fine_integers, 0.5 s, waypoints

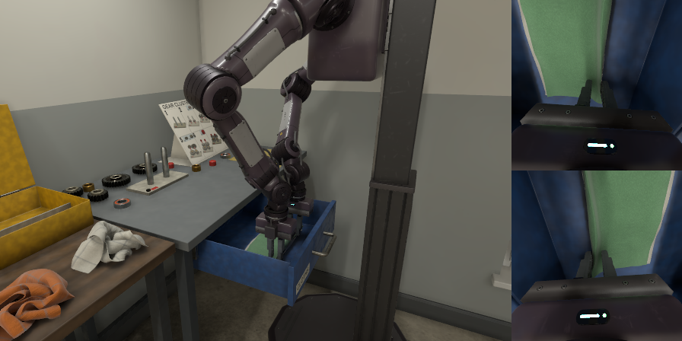R 171 38 691, 0 0 -100, 100 0 0, 18. L 172 198 690, 0 0 -100, -100 0 0, 18. Base. Camera -153 954 1237, 43 -84 -32, -89 -45 -1
17119,3815,69077,22210,22182,10,1807,17151,19759,69026,-22189,22204,60,1806,0,0,0

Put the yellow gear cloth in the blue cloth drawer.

15376,3816,73137,22211,22188,22,1807,15465,19774,73157,-22177,22202,68,1806,1,-14,-3
